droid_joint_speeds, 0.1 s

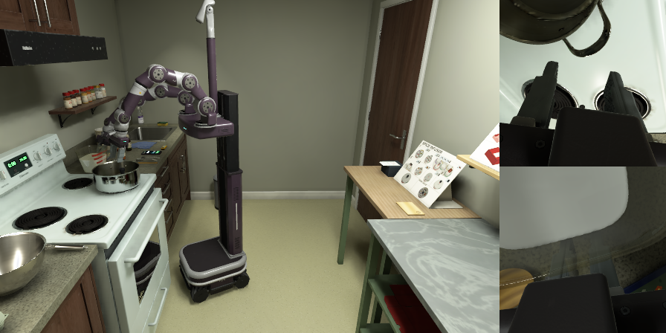R joints 25 75 21 37 39 33 -111, 638 -379 145, 44 17 -88, 76 -60 26, 18. L joints 2 34 27 83 15 22 -164, 552 185 281, 26 -9 -96, -49 85 -20, 50. Torso joints 941. Base. Camera 590 1860 808, -41 -84 -35, -90 44 0

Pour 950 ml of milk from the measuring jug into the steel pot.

[0.00, -0.28, 0.12, 0.18, 0.02, -0.02, -0.03, 1.00, 0.01, -0.03, 0.02, 0.03, 0.02, -0.02, -0.02, 0.46, 0.000, 0.000, 0.000, 0.00]
